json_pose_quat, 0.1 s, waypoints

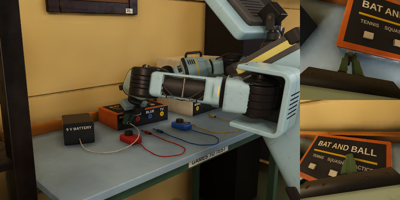R 790 -46 95, 72 16 -68, 22 -98 -1, 0. L 711 122 49, 50 -10 -86, -20 -98 0, 12. Base. Camera -251 1071 451, 64 -74 -22, -76 -66 -1
{"right": {"position": [0.790, -0.046, 0.095], "rotation": [0.047, -0.911, -0.099, -0.399], "gripper": 0.000}, "left": {"position": [0.711, 0.122, 0.049], "rotation": [0.026, 0.960, -0.096, 0.263], "gripper": 0.012}, "base": [0.000, 0.000, 0.000]}

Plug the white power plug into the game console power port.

{"right": {"position": [0.789, -0.046, 0.076], "rotation": [0.043, -0.918, -0.096, -0.382]}, "left": {"position": [0.712, 0.120, 0.048], "rotation": [0.028, 0.960, -0.103, 0.257], "gripper": 0.000}, "base": [-0.001, 0.000, 0.001]}
